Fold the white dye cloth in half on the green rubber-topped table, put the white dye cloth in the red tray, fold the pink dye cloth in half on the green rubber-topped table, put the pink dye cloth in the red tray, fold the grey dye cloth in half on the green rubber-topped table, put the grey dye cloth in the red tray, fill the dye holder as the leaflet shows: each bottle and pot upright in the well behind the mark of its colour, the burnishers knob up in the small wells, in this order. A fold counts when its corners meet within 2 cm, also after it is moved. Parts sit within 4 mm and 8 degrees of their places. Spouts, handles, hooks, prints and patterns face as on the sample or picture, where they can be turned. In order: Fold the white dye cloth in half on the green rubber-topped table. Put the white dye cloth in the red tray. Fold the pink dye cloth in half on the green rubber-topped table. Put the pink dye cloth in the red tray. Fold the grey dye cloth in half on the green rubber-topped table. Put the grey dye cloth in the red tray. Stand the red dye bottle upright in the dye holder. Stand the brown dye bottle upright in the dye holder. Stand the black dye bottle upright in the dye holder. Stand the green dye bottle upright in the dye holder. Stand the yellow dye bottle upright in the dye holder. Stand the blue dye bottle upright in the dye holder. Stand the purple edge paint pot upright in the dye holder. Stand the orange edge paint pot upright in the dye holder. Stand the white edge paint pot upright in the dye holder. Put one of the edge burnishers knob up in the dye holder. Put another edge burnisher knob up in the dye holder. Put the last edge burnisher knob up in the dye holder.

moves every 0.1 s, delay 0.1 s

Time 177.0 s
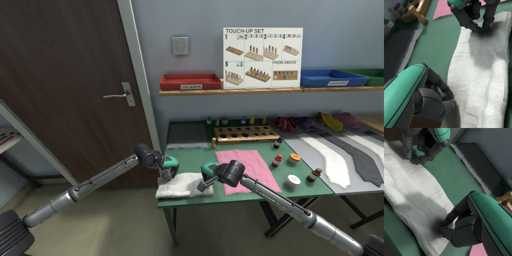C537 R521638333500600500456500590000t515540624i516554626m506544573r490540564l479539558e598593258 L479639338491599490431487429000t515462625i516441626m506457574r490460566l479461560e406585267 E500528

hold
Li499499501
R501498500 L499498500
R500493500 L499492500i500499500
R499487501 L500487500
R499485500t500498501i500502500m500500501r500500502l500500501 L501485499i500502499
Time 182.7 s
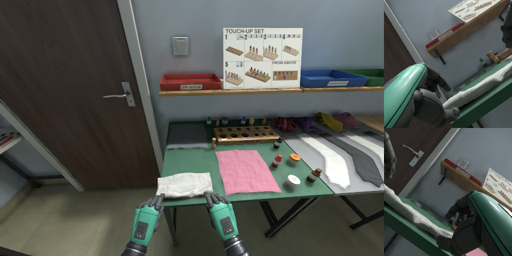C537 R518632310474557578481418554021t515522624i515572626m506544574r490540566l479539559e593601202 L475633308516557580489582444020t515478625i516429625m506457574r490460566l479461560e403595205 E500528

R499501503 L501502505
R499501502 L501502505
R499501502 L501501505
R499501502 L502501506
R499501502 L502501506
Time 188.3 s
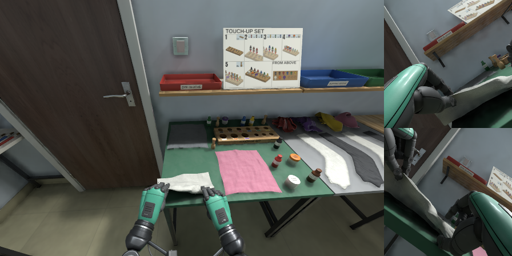C537 R515635317473558577481418554020t515523624i515572626m506544574r490540566l479539559e589604208 L478626319516558580489582443000t516459626i518445627m506455563r490457556l478459551e408600208 E500528

hold
hold
R499499503
R499498505t501498501
R499498506
R499499507501501500500
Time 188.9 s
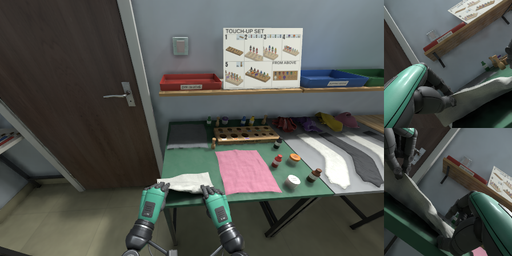C537 R515635318473558577481418554021t515521625i515572626m506544574r490540566l479539559e589605208 L478626319516558580489582443000t516459626i518445627m506455563r490457556l478459551e408600208 E500528

R499499508t500500499
R499499509500500500500
R499500509
R499500508
R499500507
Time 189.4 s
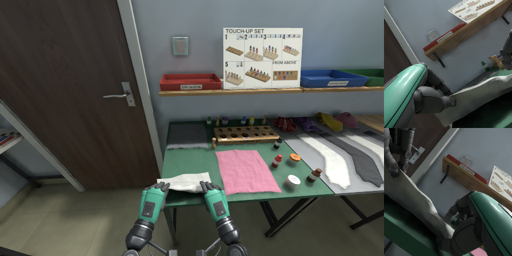C537 R515635323474557578481418554021t515521624i515572626m506544574r490540566l479539559e586607211 L478626319516558580489582443000t516459626i518445627m506455563r490457556l478459551e408600208 E500528

R500499506
hold
R500500501
hold
R500500500
Rt500501501i500497500
Rt500501500i500497499
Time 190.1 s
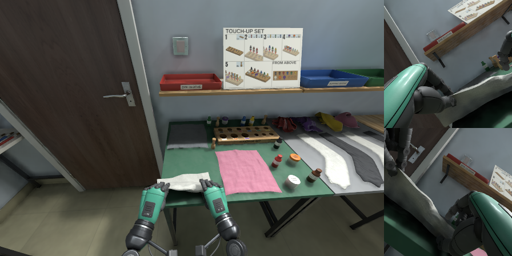C537 R514635325474557578481418554020t515522624i515571626m506544574r490540566l479539559e586607212 L478626319516558580489582443000t516459626i518445627m506455563r490457556l478459551e408600208 E500528

Rt500507499i500491498m500500499r500500498l500500499
Rt500501500i500499500m499500500r500499500l501500500
Rt500506499i500495499m500500499r500500499l500500499
Rt500499501i500503501m500500501r500500501l500500501
Rt500502500i500498500m501500500
Rt500507499i501493499m500500498r500500498l500500499
Rt500501500i499500500m500500501r500500501l501500500
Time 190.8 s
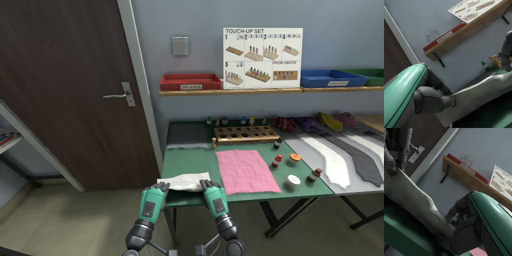C537 R514635325474557578481418554012t515527624i516565625m507543573r490540566l478539559e586607212 L478626319516558580489582443000t516459626i518445627m506455563r490457556l478459551e408600208 E500528

Rt500506499i500495499m499500500r500500499l501500499
Rt499499501i499502501m500500502r500500501l500500501
R500501499
Rt500505499i500495499m500500499r500500499l500500499
Rt500501500i500499500m500501500r500500501l501500500
Rt501508498i501493498m500500499r500500499l501500499
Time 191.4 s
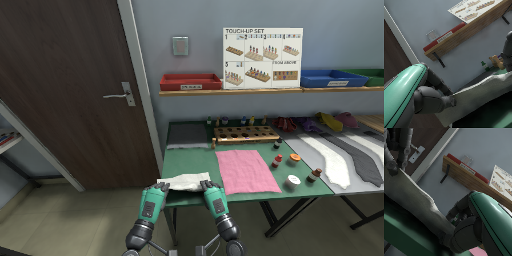C537 R514635324474557578481418554008t515530624i515563625m506543574r490540566l478539559e586607212 L478626319516558580489582443000t516459626i518445627m506455563r490457556l478459551e408600208 E500528

Rt500499501i500501501m500500501r500500501l500500501
Rt500501500i500499500
R501500500t500506498i501494498m500500498r500501498l500500499
Rt501514495i502486495m500500497r500500497l501500497
Rt501514495i502486495m500500497
